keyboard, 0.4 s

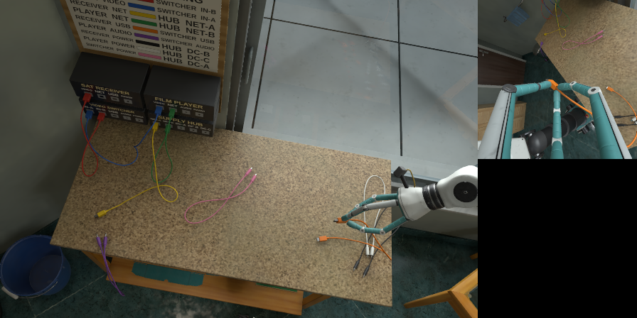R 382 1006 327, -69 72 -5, 72 69 6, 12, tips 0 -22 199, 8 3 199, -7 3 199. Base. Camera 1419, 8 89 44, 100 -8 0

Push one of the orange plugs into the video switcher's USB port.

> a8 r72 w5 e14 x3
